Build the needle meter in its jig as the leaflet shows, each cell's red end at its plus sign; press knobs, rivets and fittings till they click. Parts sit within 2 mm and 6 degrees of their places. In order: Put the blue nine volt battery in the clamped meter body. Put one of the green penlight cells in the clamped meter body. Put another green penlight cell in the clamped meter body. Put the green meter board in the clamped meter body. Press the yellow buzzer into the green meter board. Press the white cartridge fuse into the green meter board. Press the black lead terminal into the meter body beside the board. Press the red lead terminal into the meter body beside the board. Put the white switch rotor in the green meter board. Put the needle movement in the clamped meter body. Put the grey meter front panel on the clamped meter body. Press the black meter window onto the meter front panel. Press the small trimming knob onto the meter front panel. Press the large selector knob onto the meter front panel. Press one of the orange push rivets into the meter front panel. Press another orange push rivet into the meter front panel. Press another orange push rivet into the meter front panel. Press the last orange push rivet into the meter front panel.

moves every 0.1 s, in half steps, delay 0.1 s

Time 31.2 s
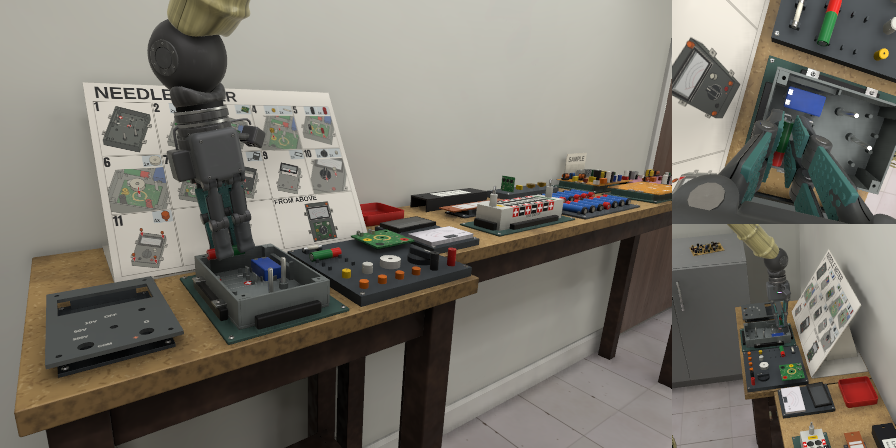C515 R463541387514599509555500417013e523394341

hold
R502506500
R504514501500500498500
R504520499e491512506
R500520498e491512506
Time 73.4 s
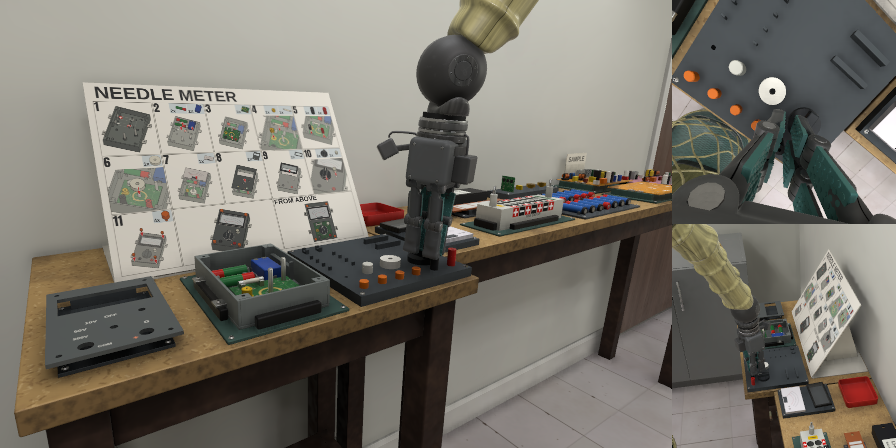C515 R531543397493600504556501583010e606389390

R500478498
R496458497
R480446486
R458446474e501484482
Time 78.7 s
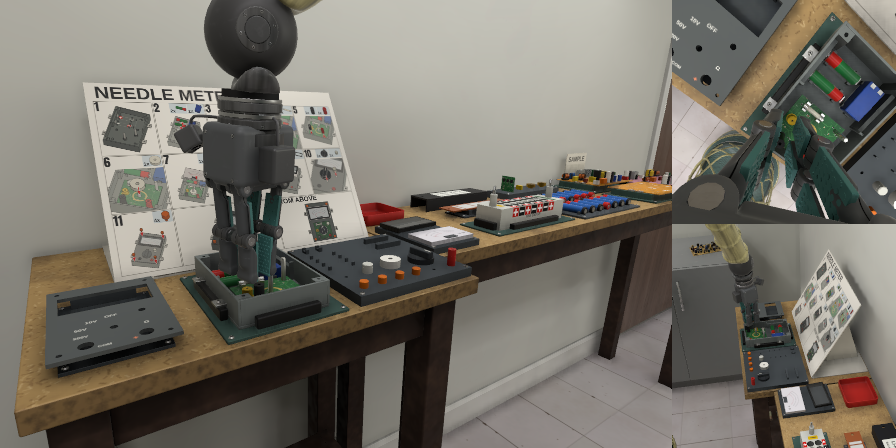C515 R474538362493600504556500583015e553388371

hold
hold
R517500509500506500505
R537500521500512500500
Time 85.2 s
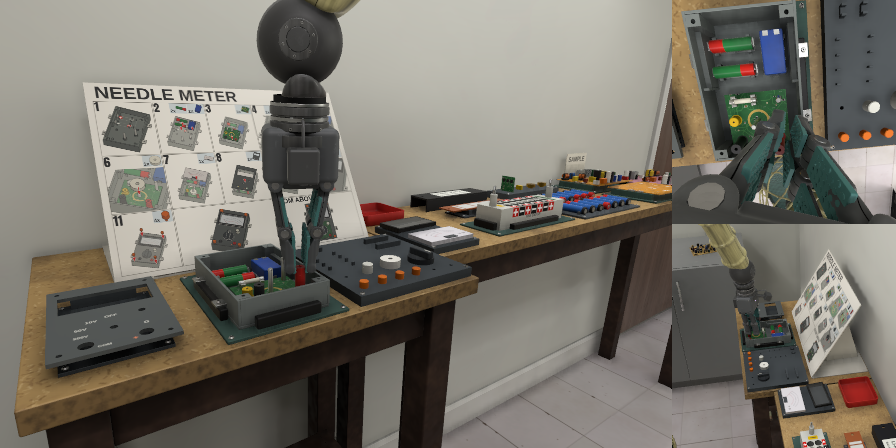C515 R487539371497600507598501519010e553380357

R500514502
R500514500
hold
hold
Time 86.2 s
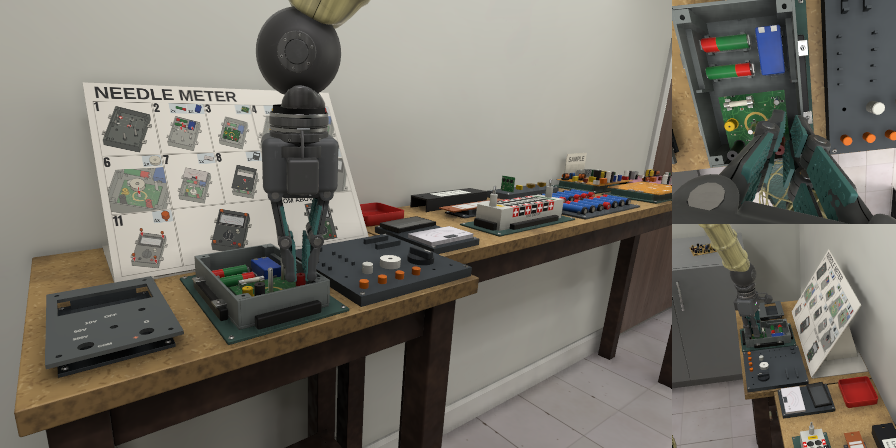C515 R488542371498600507598500518010e550382357

hold
R500510500
R500502500
hold
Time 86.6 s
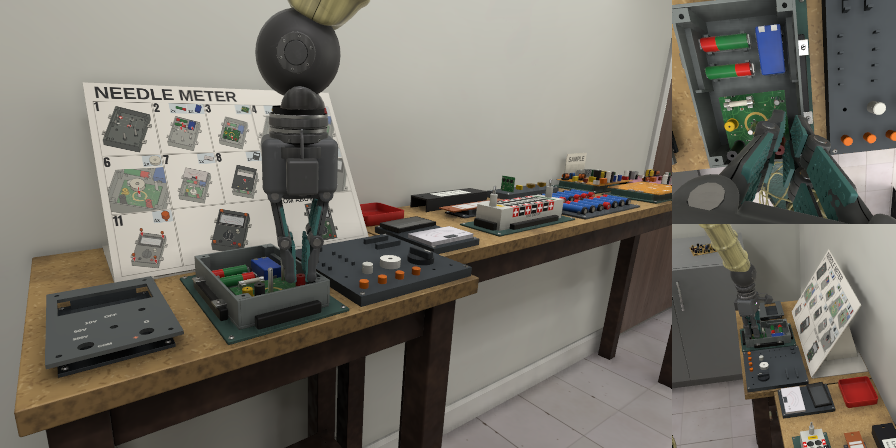C515 R488542371498600507598500518010e550382358

hold
R500500500
hold
hold
hold
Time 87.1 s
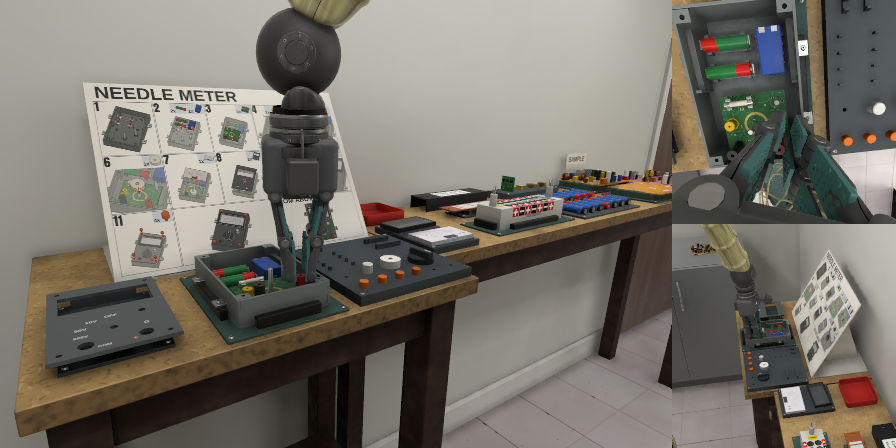C515 R488542371498600507598501518010e550382357

R500500500500500500510
R500500500500500500505
hold
hold
hold
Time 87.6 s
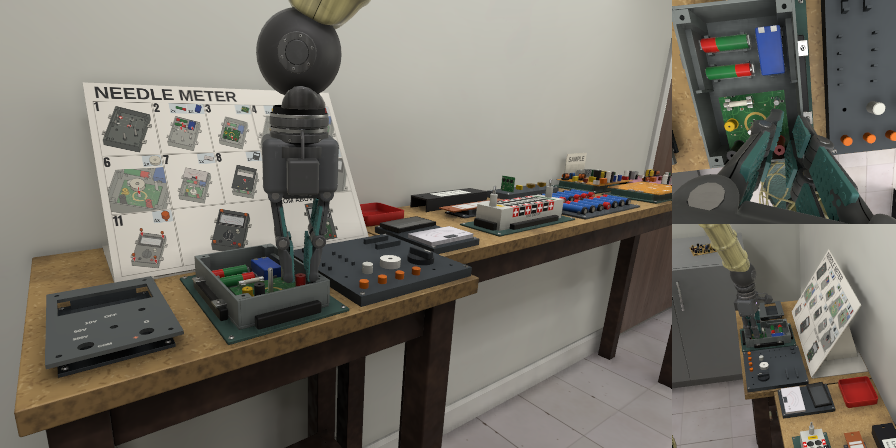C515 R488542371498600507598501518015e550382357

R500494498
R498484498
R498480498
R500480500
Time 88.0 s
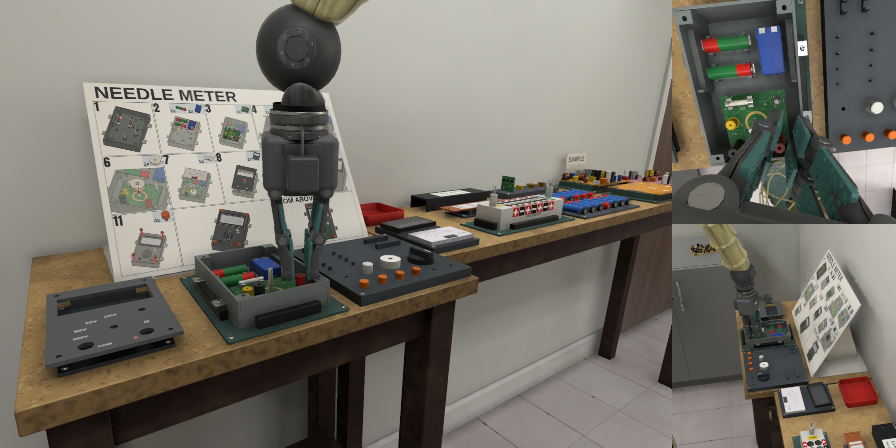C515 R487541371498600507598500518015e551381357

R500488500
hold
hold
R508500510502488500523
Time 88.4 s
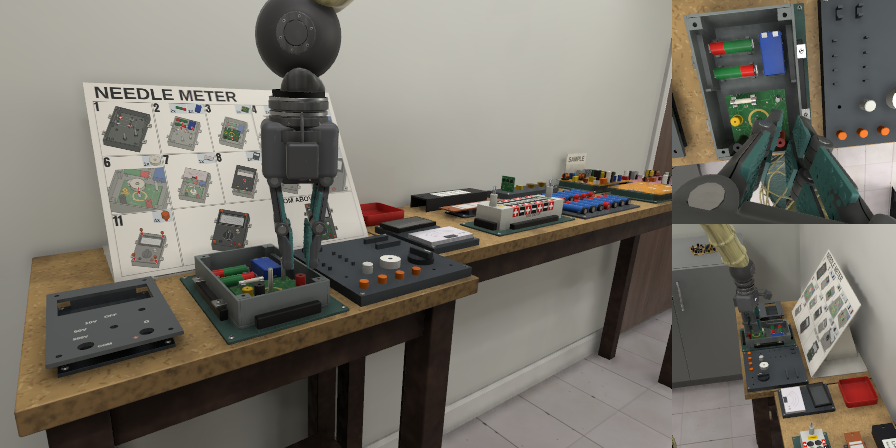C515 R487538371498600507598501519015e553380356

R521500520506476501500
R535500531509462504500
R545498541511448506500e544488516
R556498551513436508500e559488525
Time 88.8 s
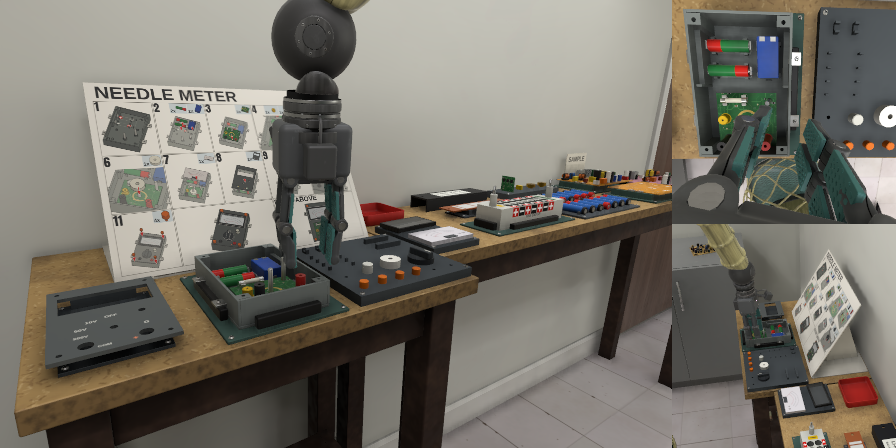C515 R492538375496599511594501535038e556379357

R563500558514428511500e566488528
R565500558514426511500e575492536
R563500556512428512500e587500548
R556502551510436512500e593510559
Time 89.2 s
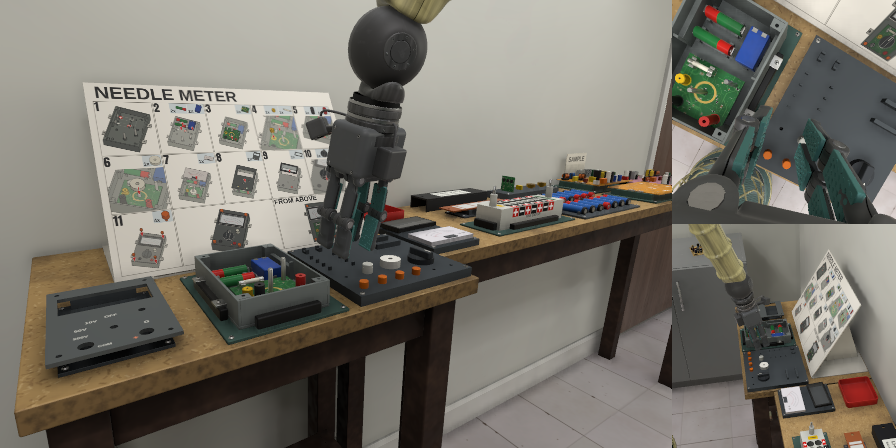C515 R504538387481597515565501576038e571377364

R545506541508446512500e599522571
R532506528504462509500e588526565
R521506520503476505500
R512506512502486502500
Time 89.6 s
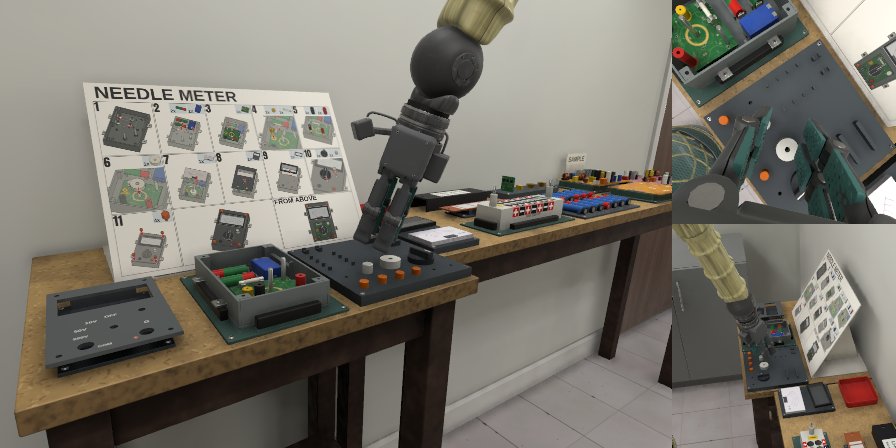C515 R514539396468594510529500596038e592381379

R505506505500492502500
R502504502500496500500
R500504500
hold
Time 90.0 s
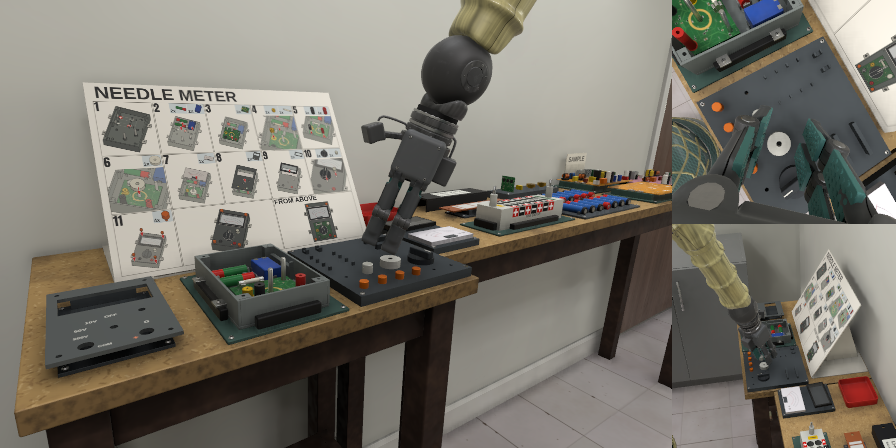C515 R516540398466594507522500598038e599384384

hold
hold
hold
R500510500
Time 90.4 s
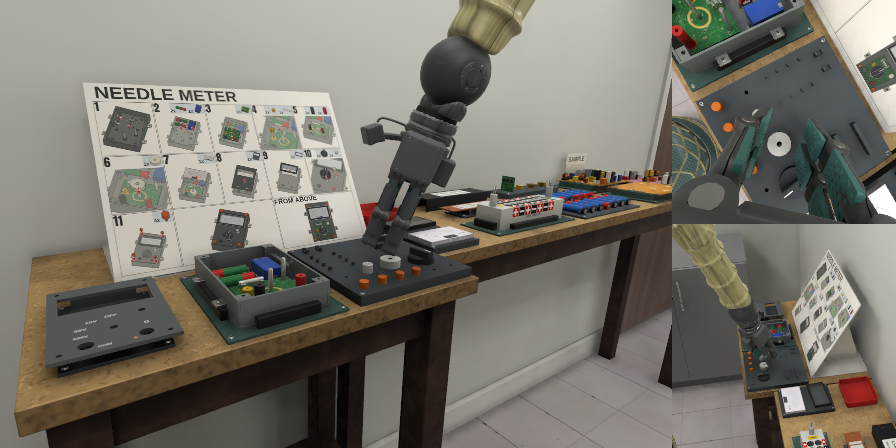C515 R516540398466594508522500598038e598384384

R500522502
R500522502
R500514500
R500508498
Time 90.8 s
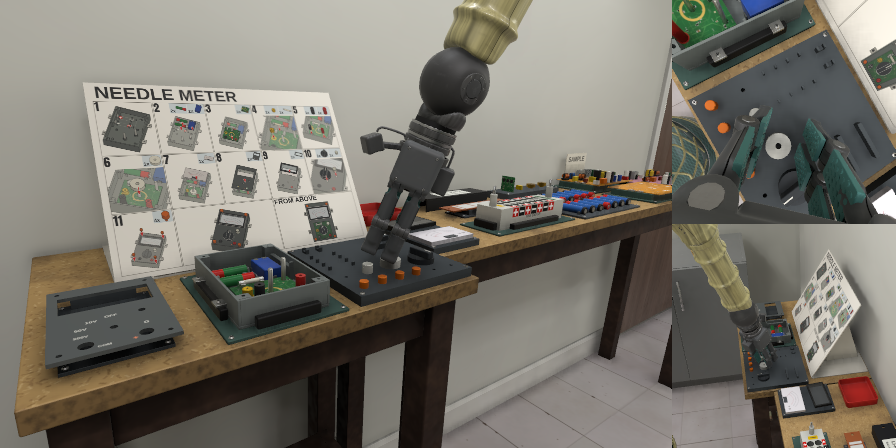C515 R516544398466594508522500598038e589383381

hold
R500502500
hold
hold
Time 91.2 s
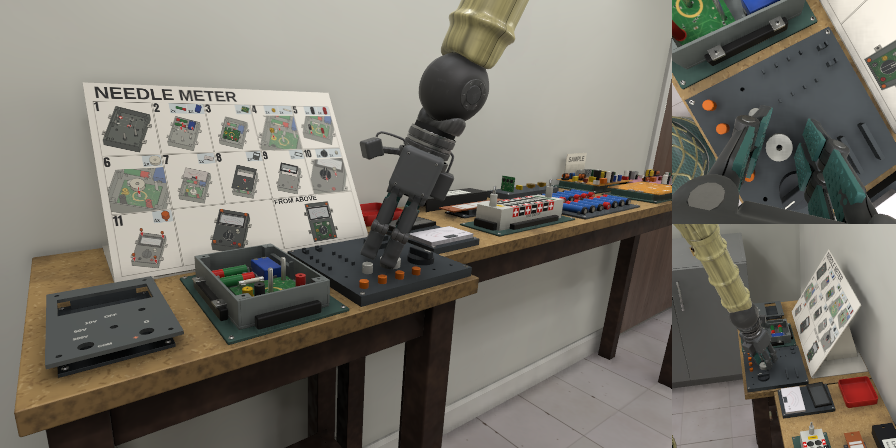C515 R516545398466594508522500598038e583382378

hold
R498500500500500502485
hold
hold
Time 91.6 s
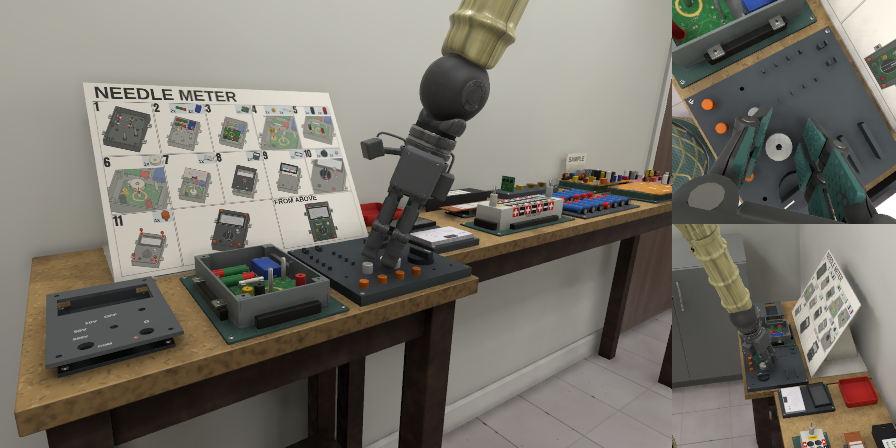C515 R516545398465594508522500598037e582382377

hold
R500496498
R498480498500500498493e553502520
R491462492e593508535
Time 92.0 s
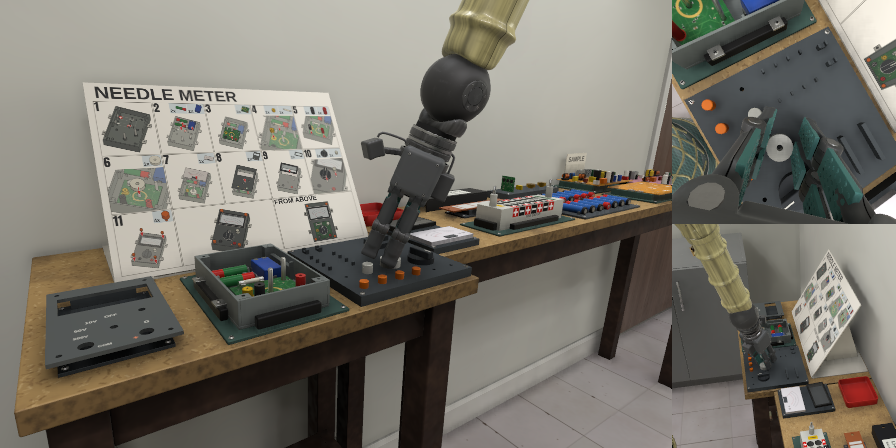C515 R516545398465593507522500598029e582381377

R472454477500500500504e577506526
R450456463e528498501
R428466448e469488478
R418480438e431486465
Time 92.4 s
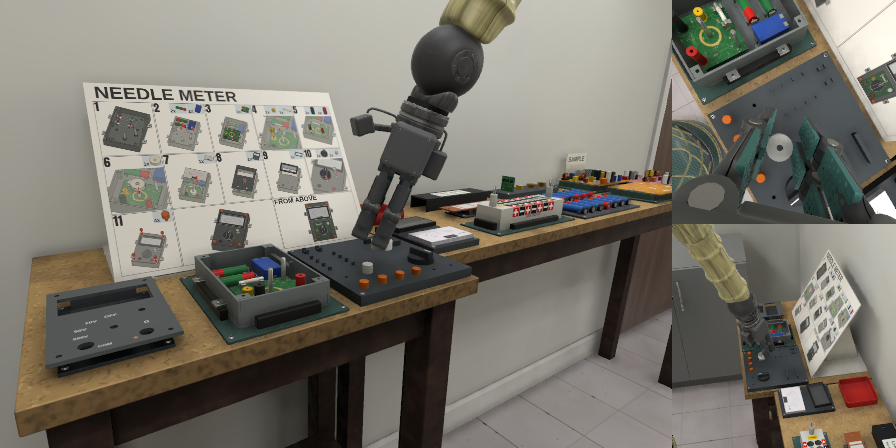C515 R510536394466594508522500598029e595382381

R416492438e409488455
R415498440e409492453
R417500440e414496456
R423502443e422500458
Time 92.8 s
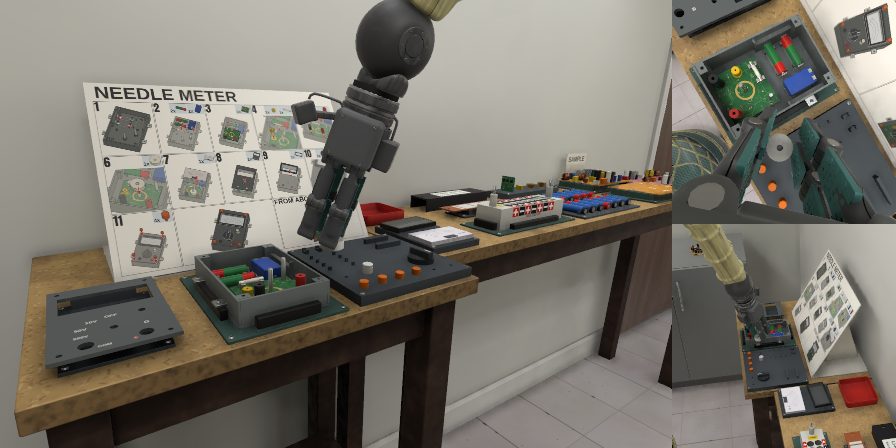C515 R493534381466594508522499598029e577379372

R439502454e439502467
R459504468e460502476
R475502481
R486502489
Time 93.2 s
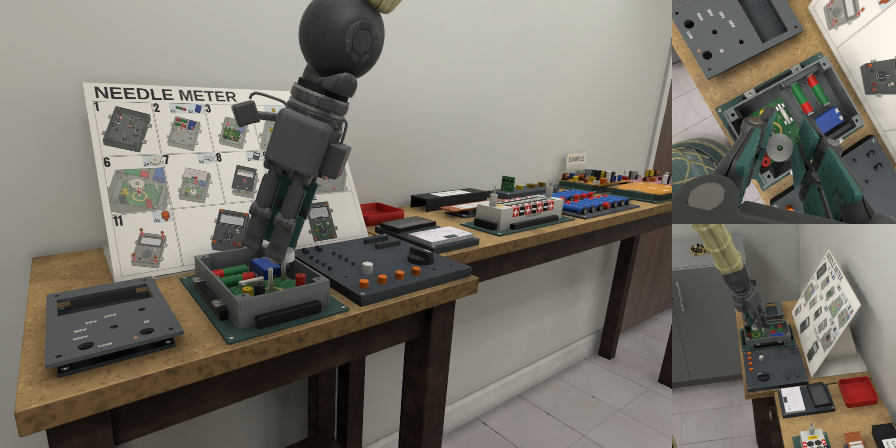C515 R479534371466594508522500598029e563379364

R493502495
R496502497
hold
hold
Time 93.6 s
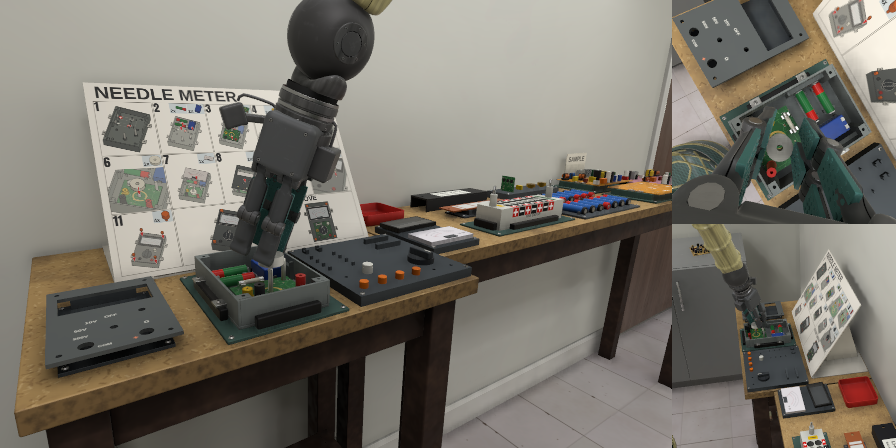C515 R477535369466594508522500598029e561379363

hold
R500504500
R498508500
R498512500
R500512500
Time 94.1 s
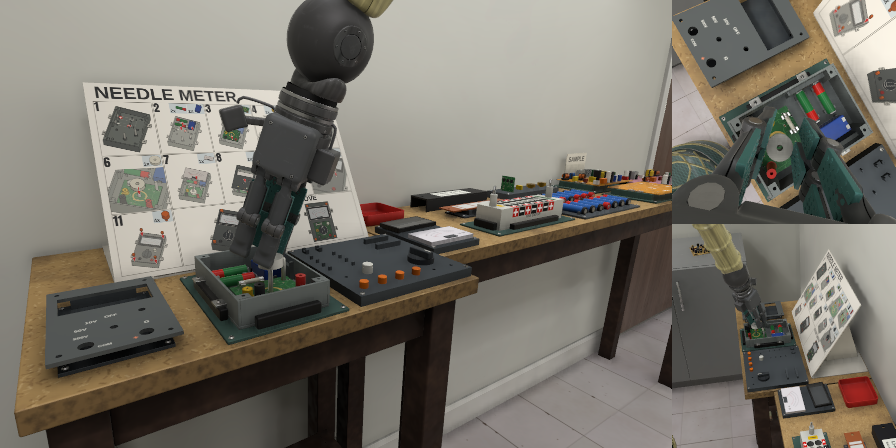C515 R477536369466594508522500598029e560380362

R500508500
hold
hold
hold
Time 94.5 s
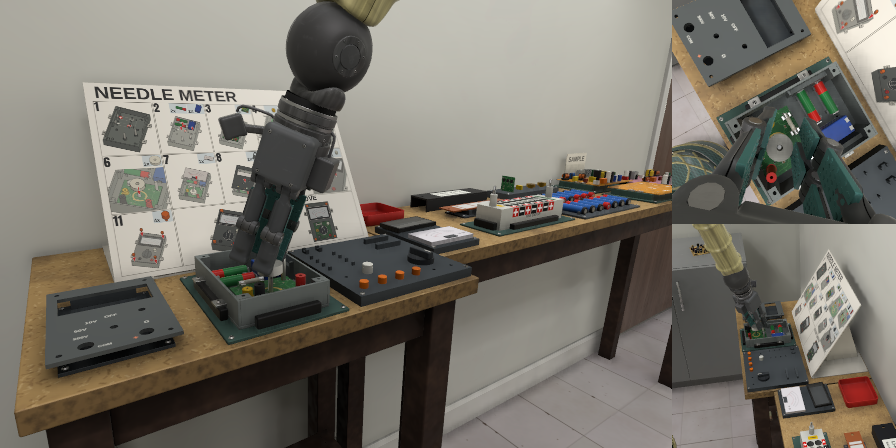C515 R477538369466594508522500598029e557380360

R500510500
R500522500
R500526500
R500524498
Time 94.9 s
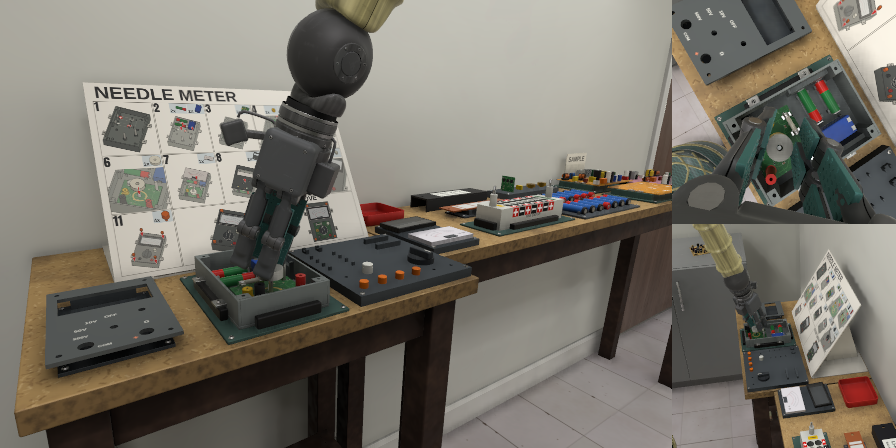C515 R477541370466594507522500598029e552381357

R500518500
R500512500
R500506500
hold
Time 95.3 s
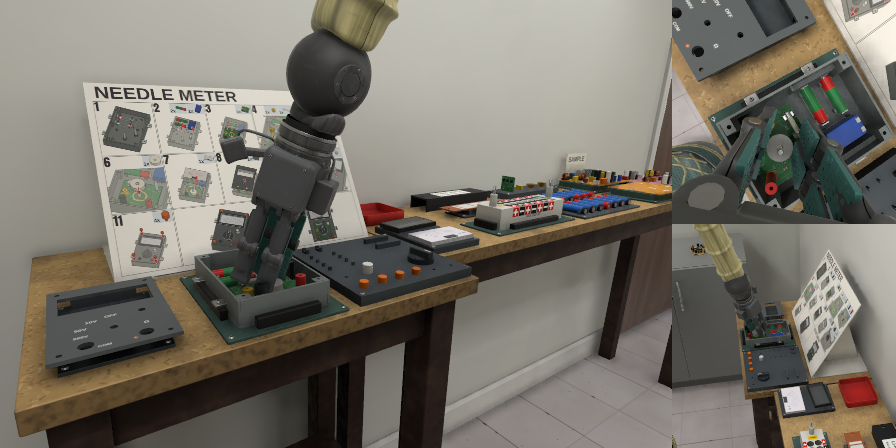C515 R477544370466594508522500598029e547382353

hold
R500500500500500500510
R500500500500500500504
hold
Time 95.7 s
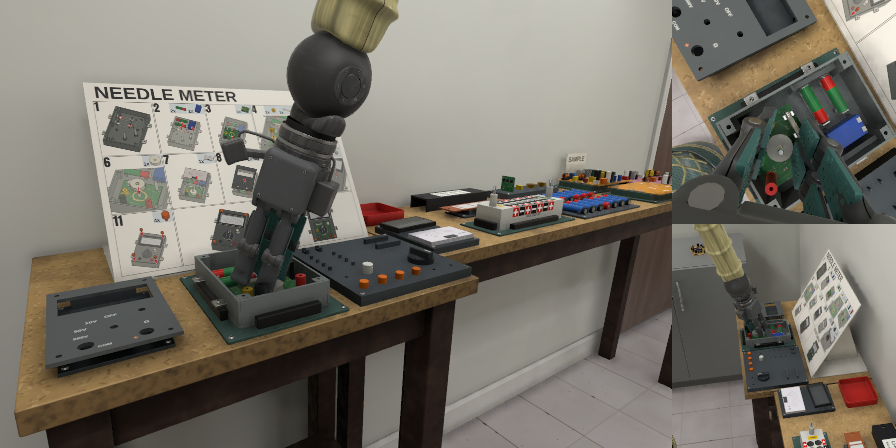C515 R477544369466594507522500598030e547382353

hold
hold
hold
R500490500
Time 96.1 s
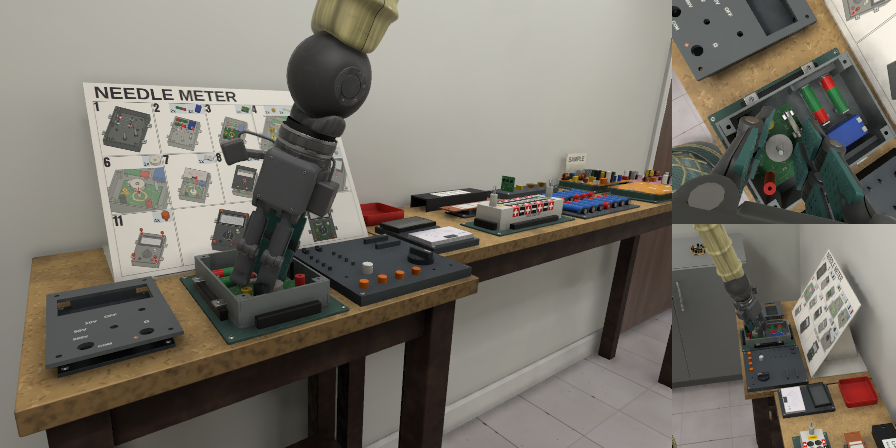C515 R477544369466594507522500598033e547382353

R500474500
R500464500
R502464498
R500474498e547498541
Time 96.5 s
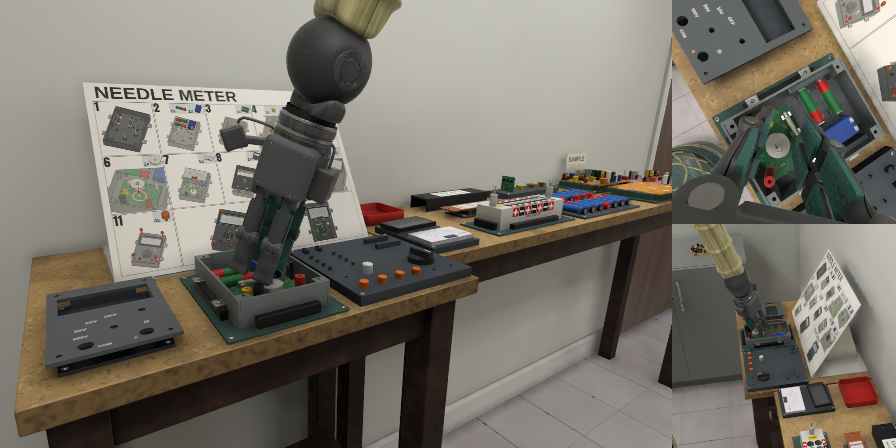C515 R477540370466594508522500598033e554380358

Re526502527
Re506502509
Re502500502
Re502500500
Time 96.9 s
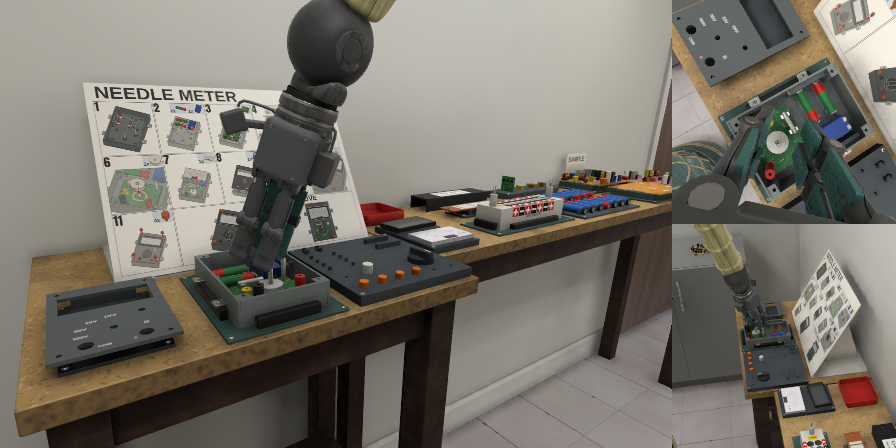C515 R477536370466594508522500598033e560380363

R500498500e500500500
Re500498500
hold
R502500500500502500533
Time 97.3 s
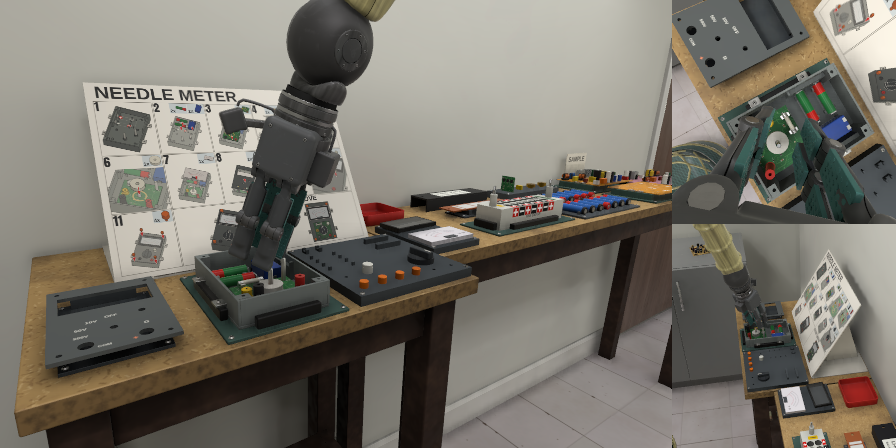C515 R477536370466594508522500598033e560380363

R512500510498512498500
R524500523499524496500
R541500542499540494500
R557500555497554493500
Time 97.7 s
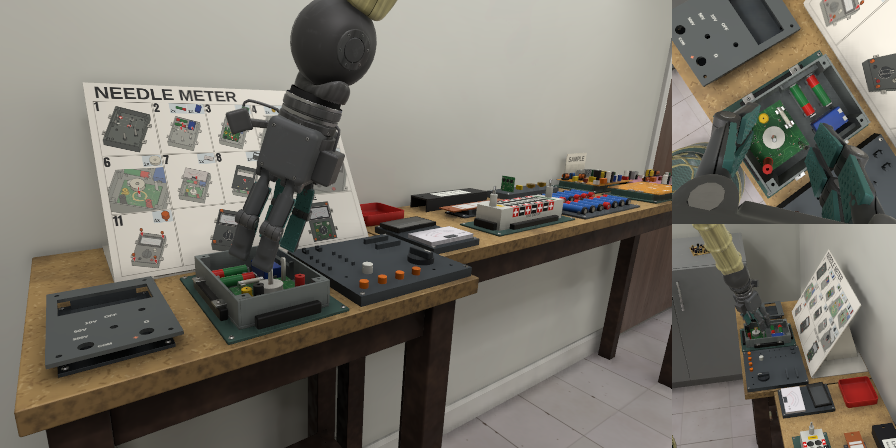C515 R479536372468594510530501595067e560379361

R570500565496566491500
R576500575494574491500
R578500577492576490500
R578500575491576492500e527500521
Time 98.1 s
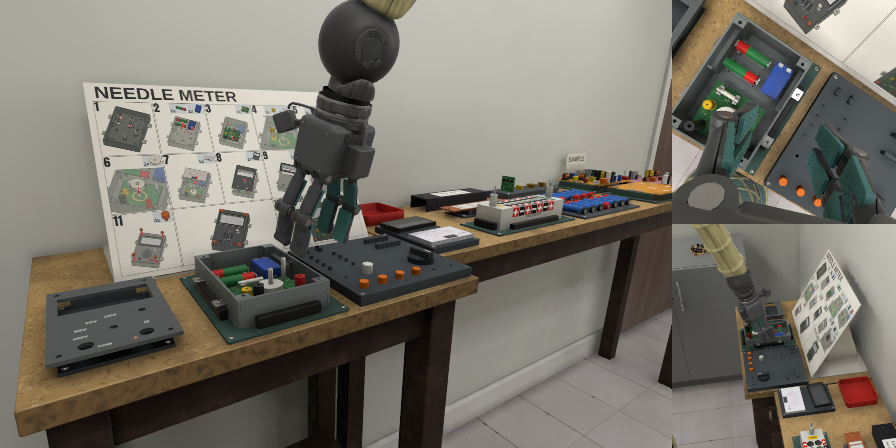C515 R493536386480596518570501572066e561376357

R578500575491576494500e530502528
R580500575491576494500e531504530
R578500575489576496500
R578500573488576498500
